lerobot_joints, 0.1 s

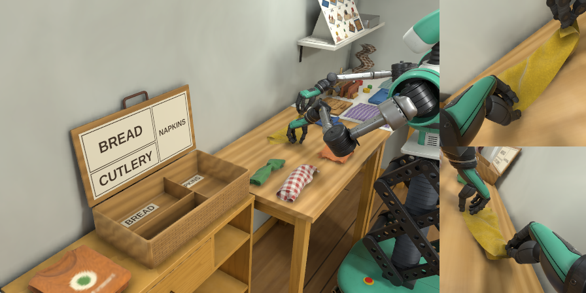R joints 65 45 -71 74 111 -36 -51, 617 -138 878, 19 26 -95, 53 78 32, 0, tips 16 44 124, 24 49 125, 4 50 127, -13 47 122, -28 49 109. L joints 53 25 -67 92 17 -76 68, 547 45 816, 2 -1 -100, -100 -10 -2, 14, tips 14 -25 125, 21 -54 126, 4 -54 125, -13 -54 122, -28 -56 110. Torso joints 272. Base. Camera -218 1688 1712, 53 -71 -46, -80 -59 0
{"right_j1.pos": 65.4, "right_j2.pos": 44.5, "right_j3.pos": -71.1, "right_j4.pos": 74.5, "right_j5.pos": 110.8, "right_j6.pos": -36.0, "right_j7.pos": -51.4, "right_grip.pos": 0, "right_thumb_x.pos": 16.2, "right_thumb_y.pos": 43.5, "right_thumb_z.pos": 124.1, "right_index_x.pos": 24.0, "right_index_y.pos": 49.1, "right_index_z.pos": 125.3, "right_middle_x.pos": 3.6, "right_middle_y.pos": 50.3, "right_middle_z.pos": 127.1, "right_ring_x.pos": -12.7, "right_ring_y.pos": 47.3, "right_ring_z.pos": 121.7, "right_little_x.pos": -27.9, "right_little_y.pos": 48.8, "right_little_z.pos": 109.5, "left_j1.pos": 52.6, "left_j2.pos": 25.1, "left_j3.pos": -67.4, "left_j4.pos": 92.4, "left_j5.pos": 17.2, "left_j6.pos": -76.0, "left_j7.pos": 68.1, "left_grip.pos": 15, "left_thumb_x.pos": 13.8, "left_thumb_y.pos": -24.9, "left_thumb_z.pos": 125.2, "left_index_x.pos": 21.3, "left_index_y.pos": -54.0, "left_index_z.pos": 125.6, "left_middle_x.pos": 4.0, "left_middle_y.pos": -53.8, "left_middle_z.pos": 125.5, "left_ring_x.pos": -12.6, "left_ring_y.pos": -54.1, "left_ring_z.pos": 121.7, "left_little_x.pos": -27.6, "left_little_y.pos": -55.9, "left_little_z.pos": 109.7, "t1.pos": 271.6, "forward.pos": 0.0, "left.pos": 0.0, "turn_left.pos": 0.0}

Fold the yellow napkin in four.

{"right_j1.pos": 65.4, "right_j2.pos": 44.2, "right_j3.pos": -71.0, "right_j4.pos": 74.0, "right_j5.pos": 110.9, "right_j6.pos": -36.2, "right_j7.pos": -51.6, "right_grip.pos": 0, "right_thumb_x.pos": 17.9, "right_thumb_y.pos": 63.7, "right_thumb_z.pos": 114.5, "right_index_x.pos": 20.1, "right_index_y.pos": 37.6, "right_index_z.pos": 120.1, "right_middle_x.pos": 4.6, "right_middle_y.pos": 41.5, "right_middle_z.pos": 122.5, "right_ring_x.pos": -12.7, "right_ring_y.pos": 47.6, "right_ring_z.pos": 121.7, "right_little_x.pos": -27.9, "right_little_y.pos": 48.8, "right_little_z.pos": 109.5, "left_j1.pos": 52.3, "left_j2.pos": 25.0, "left_j3.pos": -67.8, "left_j4.pos": 91.7, "left_j5.pos": 16.4, "left_j6.pos": -75.2, "left_j7.pos": 68.4, "left_grip.pos": 0, "left_thumb_x.pos": 14.8, "left_thumb_y.pos": -34.9, "left_thumb_z.pos": 124.2, "left_index_x.pos": 21.2, "left_index_y.pos": -49.0, "left_index_z.pos": 125.0, "left_middle_x.pos": 4.0, "left_middle_y.pos": -48.8, "left_middle_z.pos": 125.5, "left_ring_x.pos": -12.6, "left_ring_y.pos": -49.1, "left_ring_z.pos": 121.7, "left_little_x.pos": -27.7, "left_little_y.pos": -49.9, "left_little_z.pos": 109.2, "t1.pos": 271.3, "forward.pos": 0.0, "left.pos": 0.1, "turn_left.pos": 0.0}
